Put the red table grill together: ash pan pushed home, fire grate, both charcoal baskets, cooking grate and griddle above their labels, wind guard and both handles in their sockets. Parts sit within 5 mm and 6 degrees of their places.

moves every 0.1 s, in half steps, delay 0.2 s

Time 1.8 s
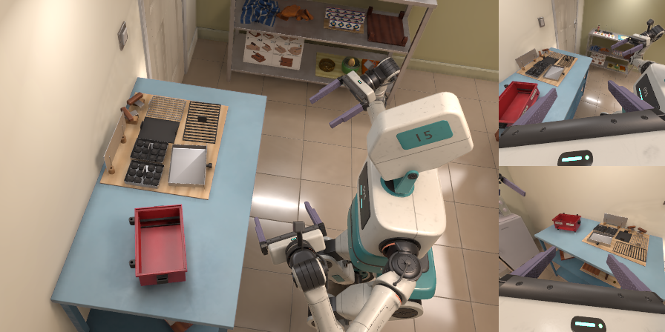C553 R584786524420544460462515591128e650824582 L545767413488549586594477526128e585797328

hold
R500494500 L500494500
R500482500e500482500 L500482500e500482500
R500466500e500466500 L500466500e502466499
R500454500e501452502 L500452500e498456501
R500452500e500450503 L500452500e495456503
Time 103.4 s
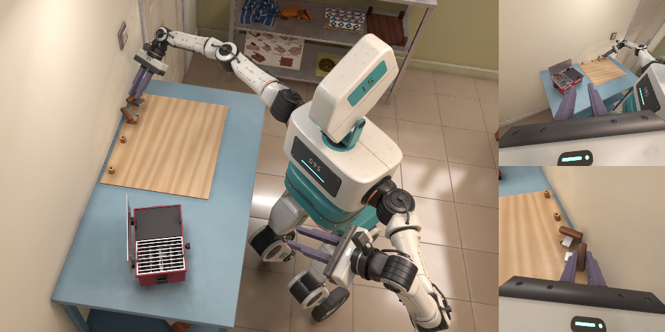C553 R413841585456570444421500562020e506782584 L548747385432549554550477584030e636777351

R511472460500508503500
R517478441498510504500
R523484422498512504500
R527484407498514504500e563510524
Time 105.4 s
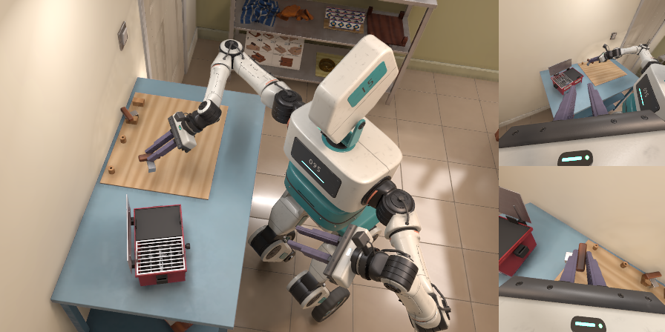C553 R442819492425563477466493594020e503779581 L548747385432549554550477584030e635777351

R533486405501516502500e427480346
R524484424501514502500e453480376
R519490447500508503500e476492414
R510496473500504503500
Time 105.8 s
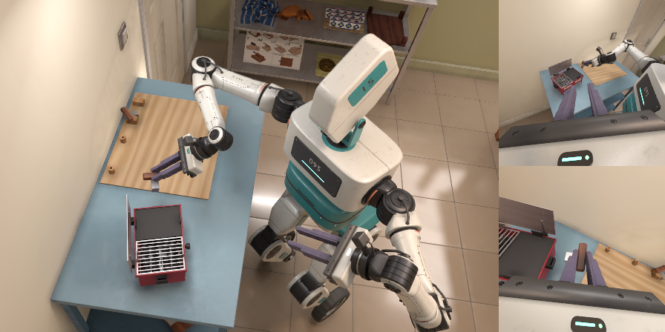C553 R449816470421561488479492598020e482775550 L548747385432549554550477584030e636777351

R503498490
hold
hold
R500508500
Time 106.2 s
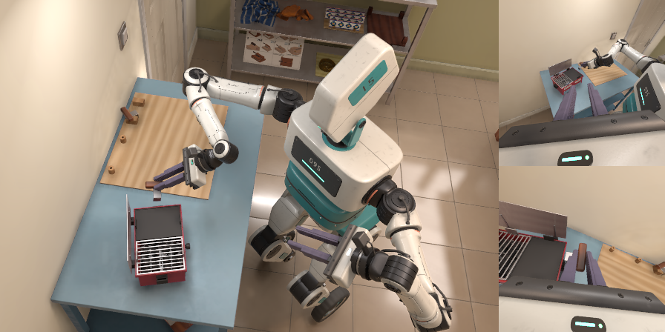C553 R452815463420560492484491598020e478774538 L548747385432549554550477584030e636777351

R500518500
R497528500
R497532500500498500500
R498528501
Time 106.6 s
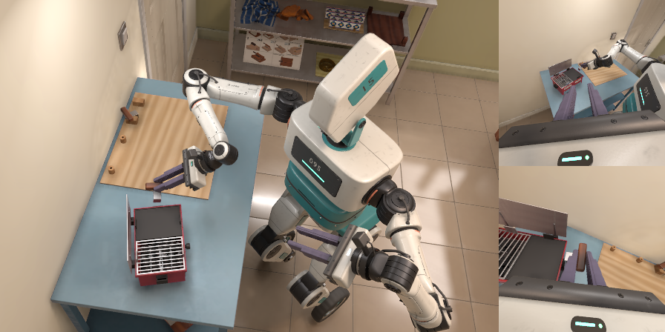C553 R452817463420560492484492598020e478775538 L548747385432549554550477584030e636777351

R500520500
R502514499
R500510500
R500504500
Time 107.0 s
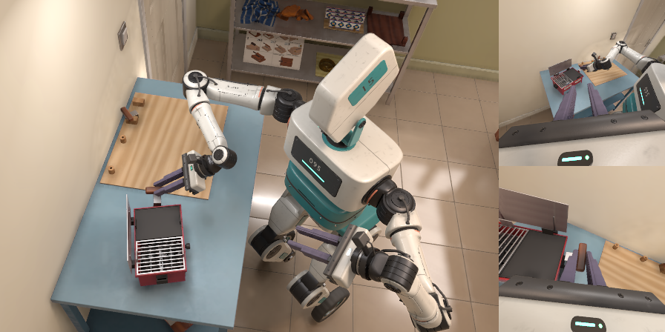C553 R451823463420560491483491598020e478777539 L548747385432549554550477584030e636777351

R502504499
R505504497
R505504497
R506502498500500497500
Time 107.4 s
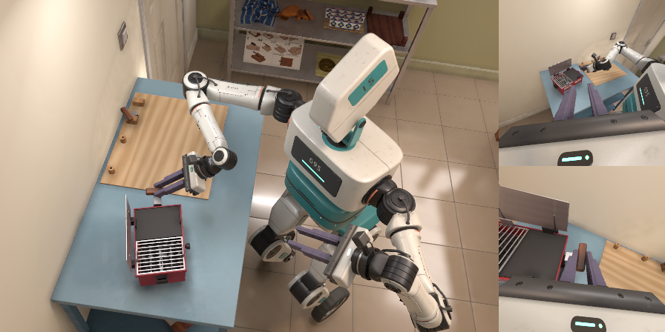C553 R452824462420559491483492598020e478778538 L548747385432549554550477584030e636777351

R507504500500498493500
R503506500496498488500
R500508503494498482500
R495516503492498479500
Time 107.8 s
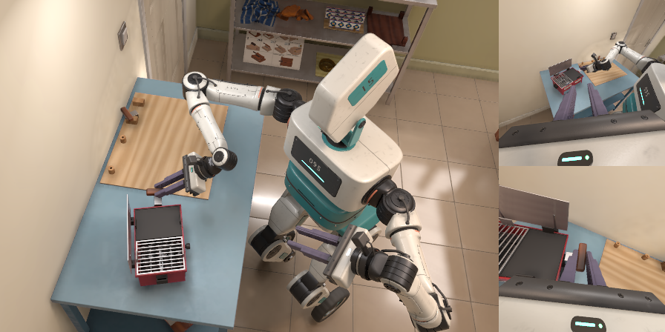C553 R452824462421561491484493598020e478778538 L548747385432549554550477584030e636777351

R495522503494498482500
R497518502497500490500
hold
hold
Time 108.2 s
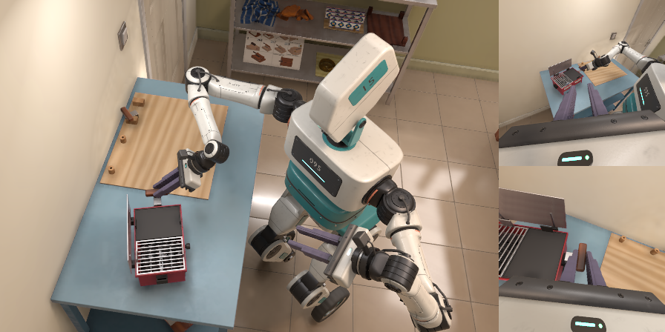C553 R451826463429569487483501598020e480778544 L549747385432549554550477584030e636777351

hold
hold
hold
hold
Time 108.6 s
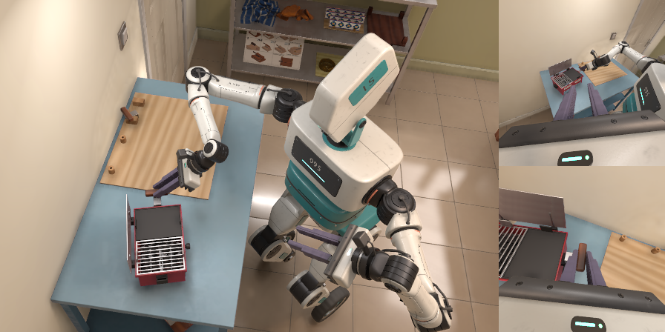C553 R451826463429570487483501599020e480778545 L549747385432549554550477584030e636777351

hold
R500514500
R500520500
R500528500
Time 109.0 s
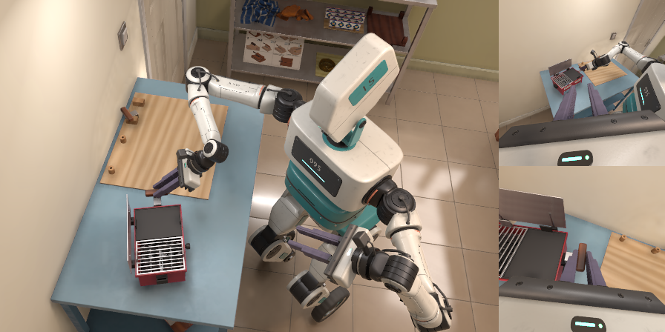C553 R451826463429570487483501599020e480778545 L549747385432549554550477584030e636777351

R500536500
R500536500
R500530500
R500524500
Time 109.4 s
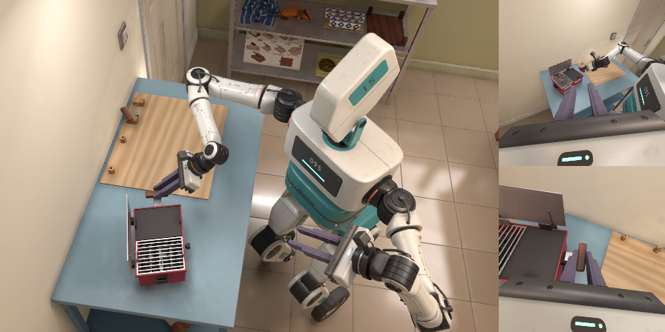C553 R451829463429569486483502599020e480779545 L549747385432549554550477584030e636777351

hold
hold
hold
hold
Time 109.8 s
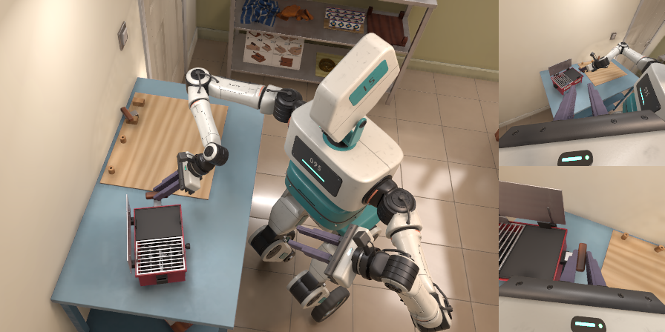C553 R451830463429569486483502599020e480780545 L549747385432549554550477584030e636777351

hold
R500512500
R500508500
R500502500
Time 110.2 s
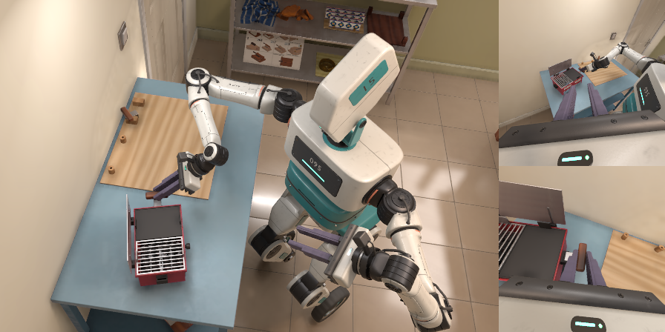C553 R451830463429569487483502599020e480780545 L549747385432549554550477584030e636777351

R500496500e498490497
Re499490498
R500498500
hold
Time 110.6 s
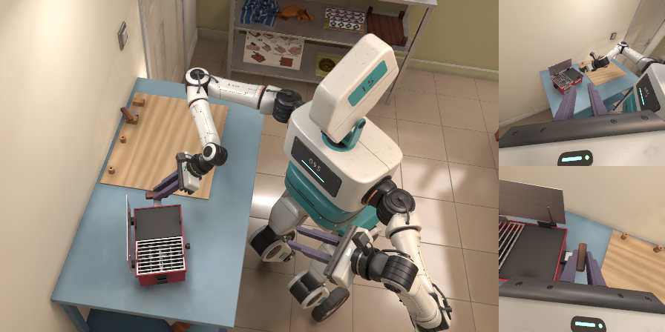C553 R450830463430570488483500599020e480779544 L548747385432549554550477584030e636777351

hold
hold
R500500500500500500521
hold
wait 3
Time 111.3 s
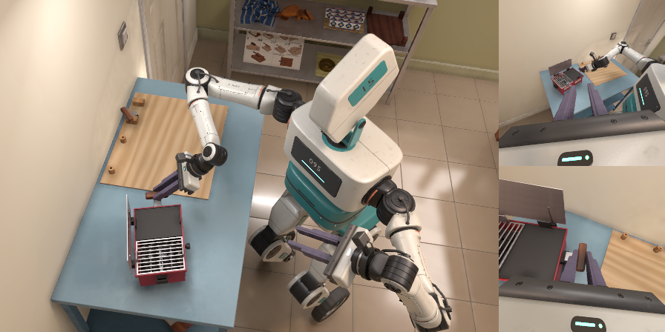C553 R450830463430570488483500599022e480779544 L548747385432549554550477584030e636777351

hold
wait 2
R500478500
R498458504500500500495
R490456527499508498500
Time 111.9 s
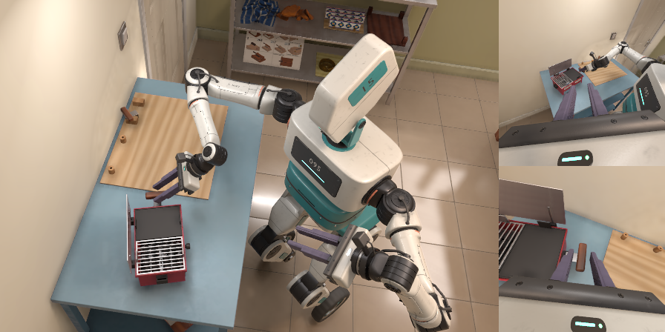C553 R450829463430571488483500599041e480779544 L548747385432549554550477584030e636777351

R478466555500518497500
R465486582501526494500
R458504599501530494500
R458514606499532496500
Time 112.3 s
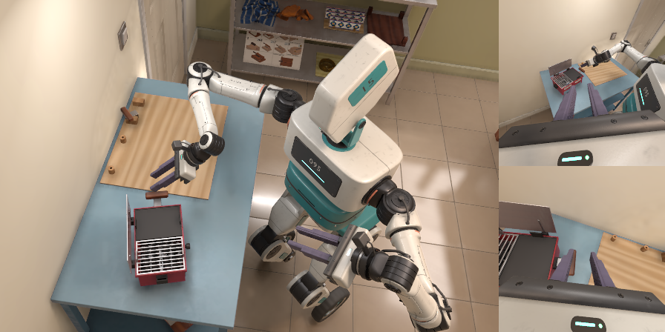C553 R447821471430572494491500600041e481776548 L548747385432549554550477584030e636777351

R458514606499534496500e528498554
R458512606501534494500
R458512606501534494500
R459514605499534496500
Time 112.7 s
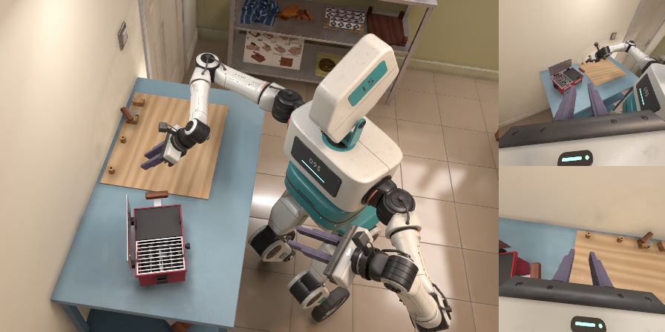C553 R438823494434575510516501599036e486777561 L548747385432549554550477584030e636777351

R459514605499532496500
R459512605499532496500
R459512605498534497500
R461512604498534497500
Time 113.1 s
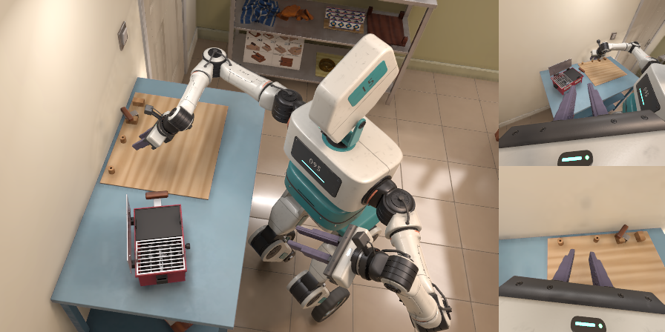C553 R428826517442577525539500592036e492778570 L548747385432549554550477584030e636777351

R460512602498532497500
R460512602498532497500
R460512602498532497500
R462512598498532497500
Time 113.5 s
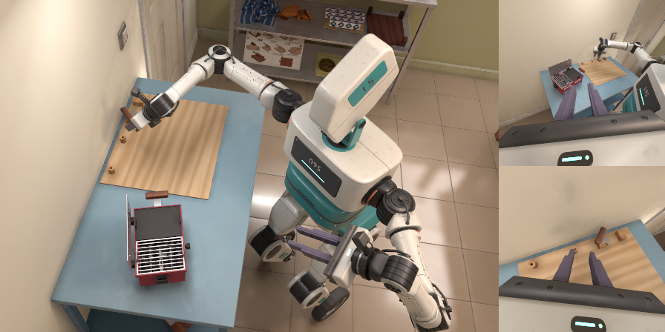C553 R419829539452580537561500579036e496778575 L548747385432549554550477584030e636777351

R466510590496530498500
R476508566497522500500
R483504542500512500500
R491502519
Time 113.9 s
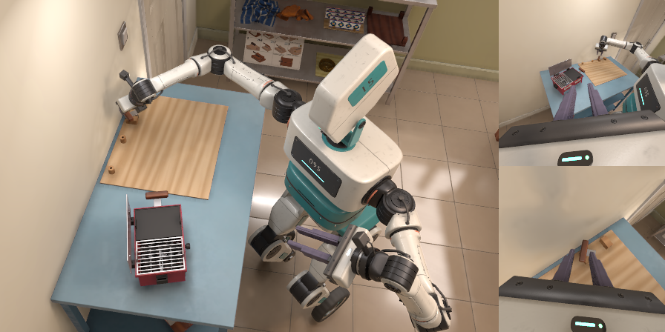C553 R412832560464582544578500563036e496779575 L548747385432549554550477584030e636777351

R498500504501502502500
hold
R499500498500500500500
R499500498
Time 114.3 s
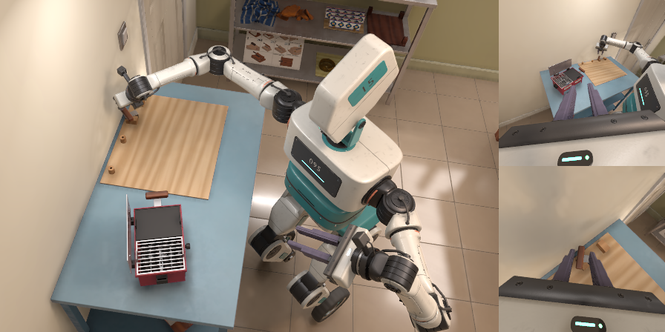C553 R410832564466582546580500560036e496779574 L548747385432549554550477584030e636777351

hold
R500500500
R497512502
R493526507
R493538507
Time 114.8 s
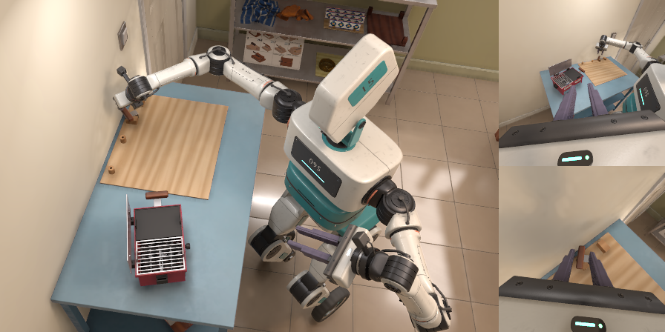C553 R410832564466582546580500560036e496779574 L548747385432549554550477584030e636777351

R495542506
R497540502
R498536501
R500524500
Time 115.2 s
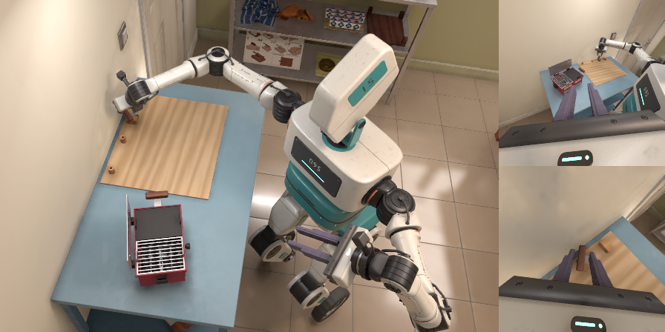C553 R409839565466582546580500560036e495780574 L548747385432549554550477584030e636777351

R500514500
R500506500
hold
hold
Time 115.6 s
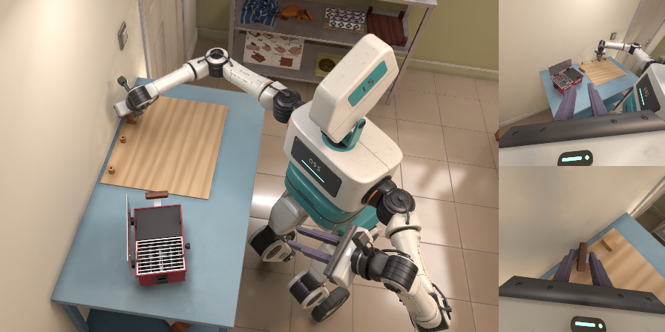C553 R408845565466582546580500560036e495781573 L548747385432549554550477584030e636777351

R500500500500500500464
hold
hold
hold
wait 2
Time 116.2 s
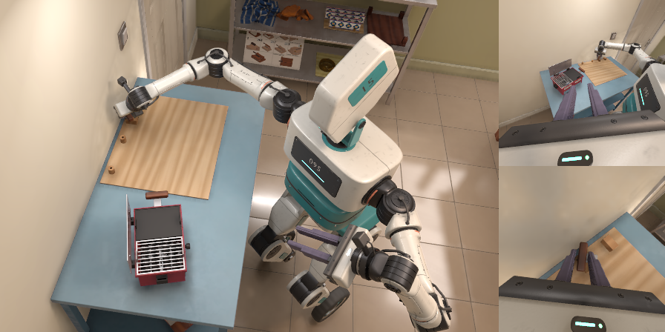C553 R408845565466582546580500560021e495781573 L548747385432549554550477584030e636777351

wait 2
R501476502
R502452496500498500500
R509440471501494502500
R517442441501490502500e498486497 Le501500502
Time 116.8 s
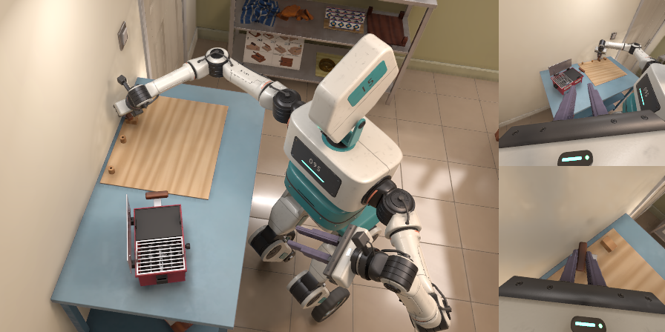C553 R408842565466582546580500560020e495781573 L548747385432549554550477584030e636777351

R524448417501486502500e491486491 Le501500502
R530458400501484502500e487490485 Le501500502
R531464395501482502500e483496476
R531464395501482502500e477492472 Le500500503
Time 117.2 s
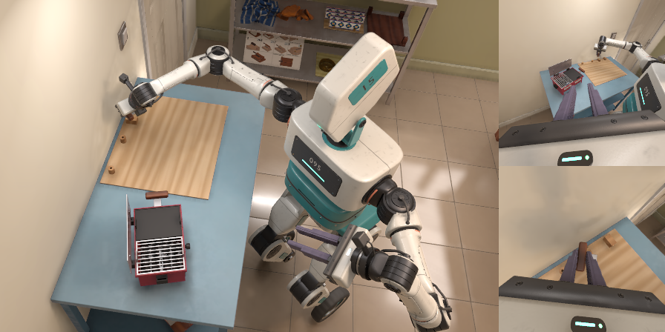C553 R413830551460581543574501567020e495778573 L548747385432549554550477584030e636777351

R531464395500482503500
R532464394500482503500
R532464394500482500500
R531464395501482502500
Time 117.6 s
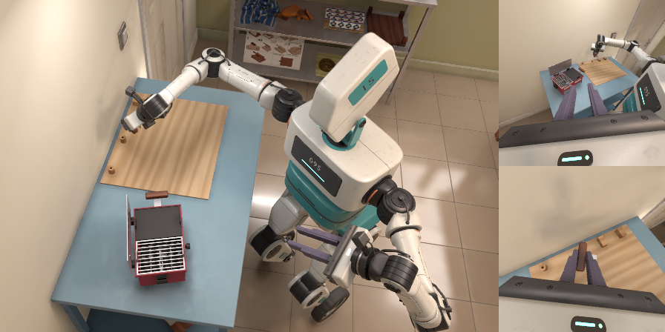C553 R420822528453580537564502576020e491777568 L548747385432549554550477584030e636777351

R531464395500482503500e472482444
R531462395500482503500e474480443
R531462395500482503500e475482437
R532464394498482501500e477474430
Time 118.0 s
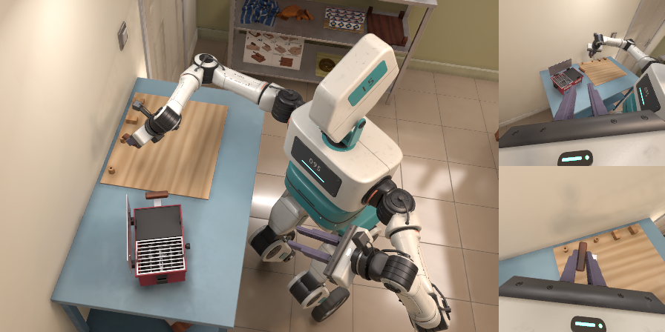C553 R427815505447579531553503584020e485774557 L548748385432549554550477584030e635777351

R532464394500482503500e484458433
R532464394500482503500e491444428
R531462395500482503500e499436430
R531464395498482501500e506434429
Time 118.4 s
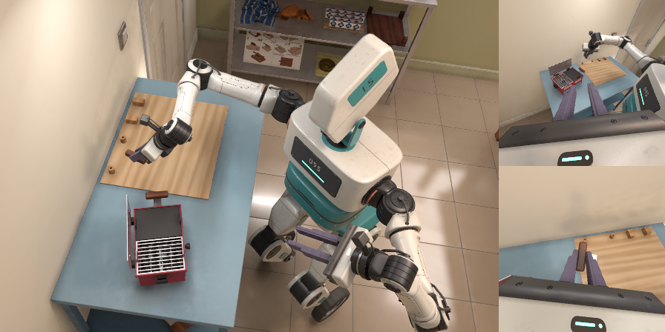C553 R434806482442578523541504591020e480768542 L548747385432549554550477584030e635777351

R532466394497482502500e508448428
R532468394498482504500e507466424
R533476391500480503500e509480423
R534484390498480501500e512488420
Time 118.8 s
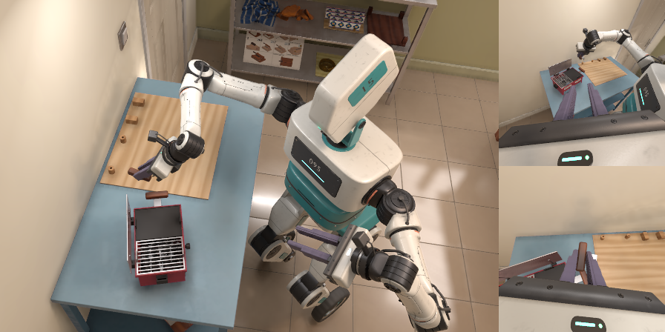C553 R441799459438577515529505596020e481755526 L548747385432549554550477584030e635777351

R534496390497480502500e513496422
R533506391498480504500e516500422
R532516394498482504500e519506423
R532524394498482504500e523510425
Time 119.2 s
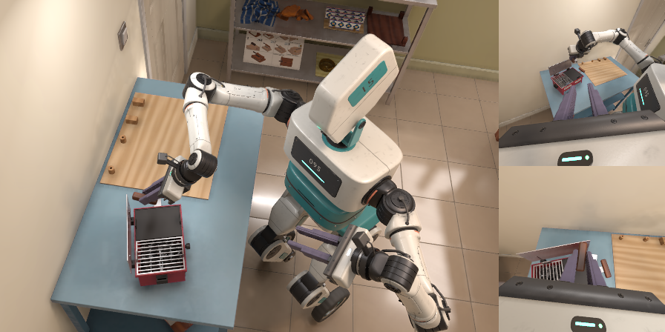C553 R448796435435576505515506599020e483752508 L548747385432549554550477584030e635777351

R532534394498480504500
R533538395497480502500
R533542395498482501500
R532540396497482502500
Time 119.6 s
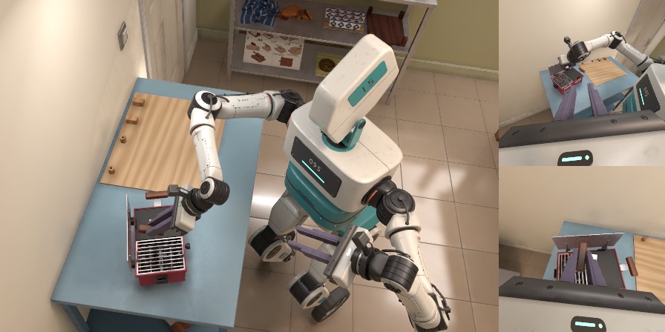C553 R456803412434575496501507600020e488754491 L548747385432549554550477584030e635777351

R531540399497482502500
R529538406497482502500
R523528429498486504500
R513516456500492503500
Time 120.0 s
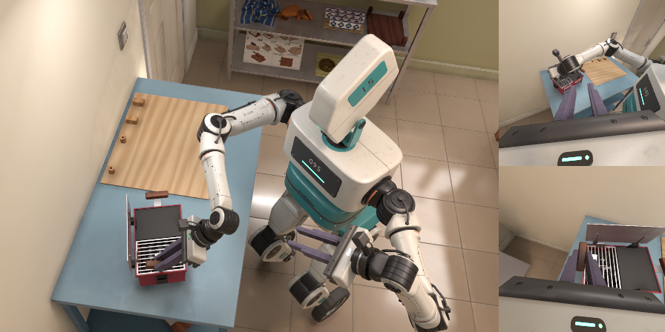C553 R463811390434574486488508599020e496760475 L548747385432549554550477584030e635777351

R505508479
hold
hold
hold
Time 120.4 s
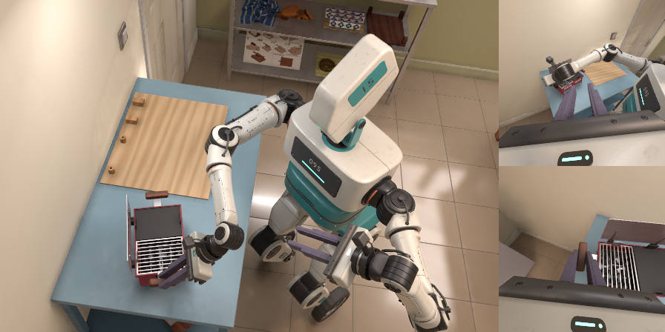C553 R466815381434573483483508598020e502764468 L548747385432549554550477584030e635777351

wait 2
R500498503
hold
R498498501
hold
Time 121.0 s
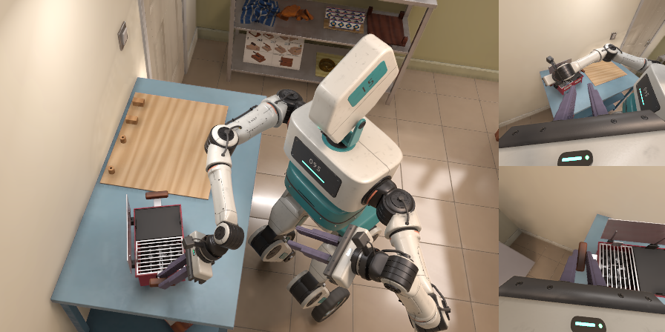C553 R466815381434573483483508598020e502764468 L548747385432549554550477584030e635777351

hold
R500508500
R501516502
R500528503497498500500
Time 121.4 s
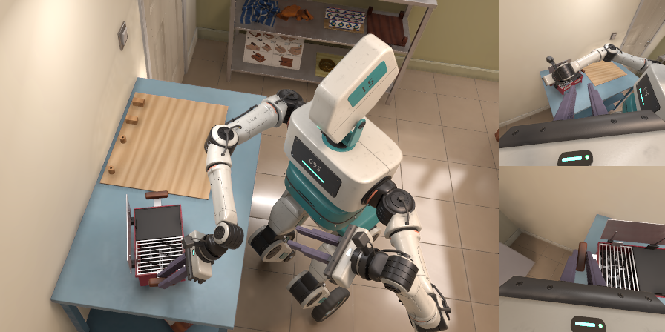C553 R465815381434573483483508598020e502764468 L548747385432549554550477584030e635777351

R498534504
R500532503
R500522500
R500514500
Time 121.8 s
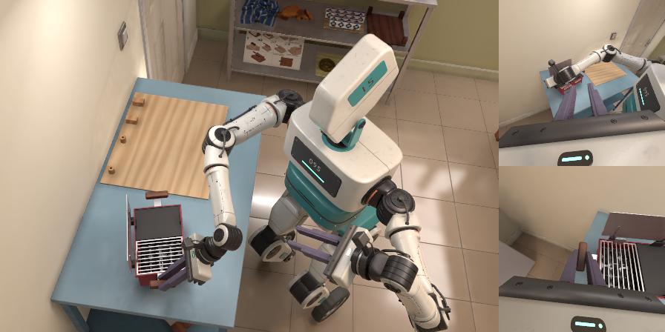C553 R465821382435573481482510598020e500766469 L548747385432549554550477584030e635777351

R500510500
R501506502
hold
R501506504
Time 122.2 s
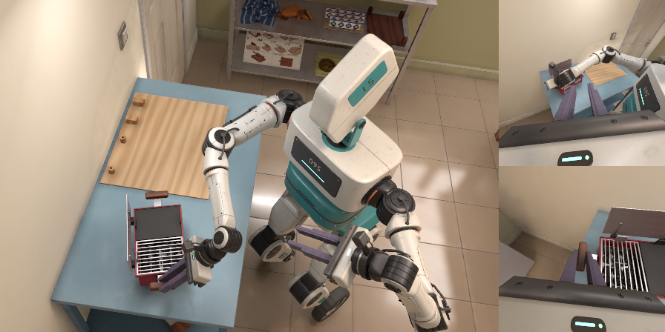C553 R465823382434573481482509598020e500768469 L548747385432549554550477584030e635777351

R505506507500500497500
R505506504
R507506503504502495500
R504510499509502489500
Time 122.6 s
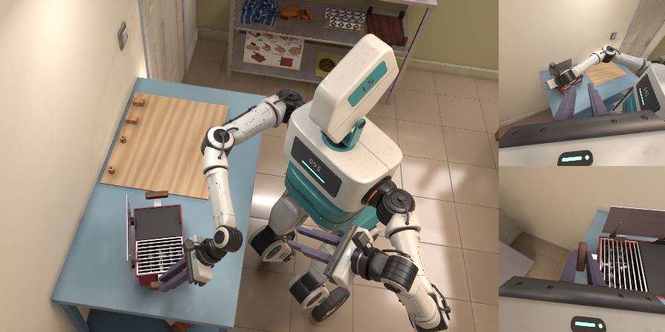C553 R465824383434573481482509598020e499768470 L548747385432549554550477584030e635777351

R502514499514502482500
R499520496514500482500
R499524496511500485500
R498522497506500488500
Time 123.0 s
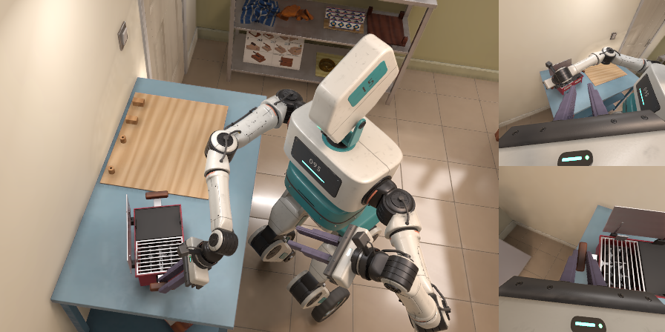C553 R465825382439578487483504598020e502769467 L548747385432549554550477584030e635777351

hold
hold
hold
R502520499
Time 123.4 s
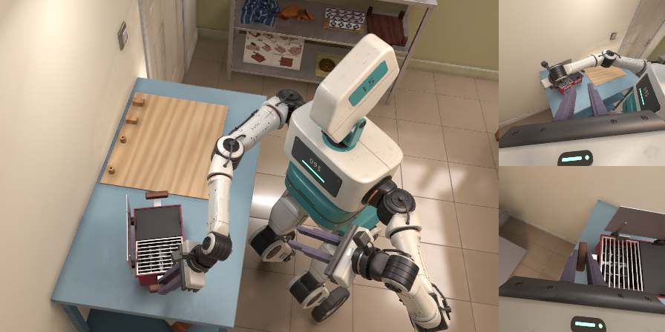C553 R465826382443582491483499599020e507770463 L549747385432549554550477584030e635777351

R502522499
R500530500
R500538500
R500542500
R501548502
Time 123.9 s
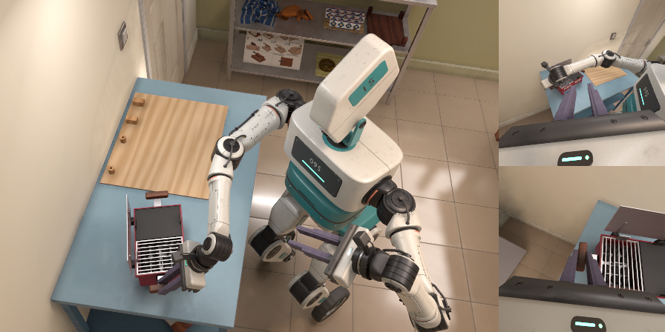C553 R465826381442581491483499598020e507770463 L549747385432549554550477584030e635777351

R500548503
R499544506
hold
hold
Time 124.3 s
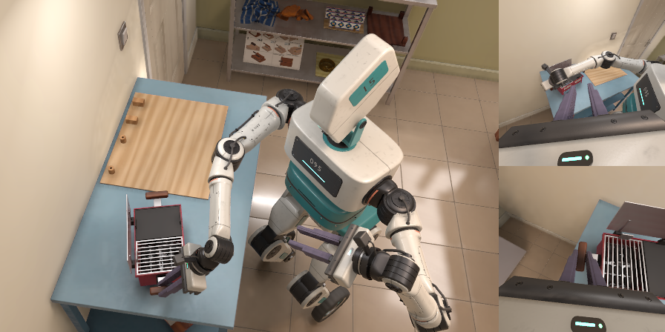C553 R465829381441580490482499598021e507772462 L549747385432549554550477584030e635777351

R497544507
R497548507
R497550507
R499552508
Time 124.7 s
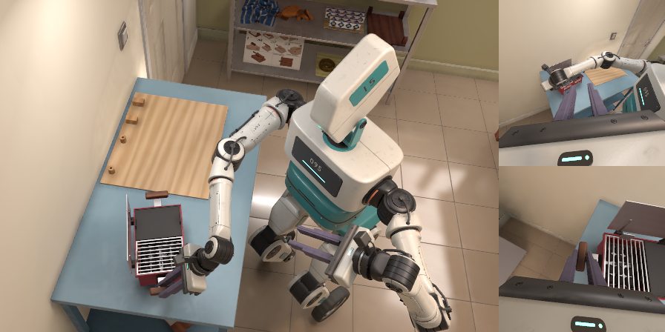C553 R465829380441580490482499598022e507772462 L549747385432549554550477584030e635777351

hold
hold
R497558510
R497564510
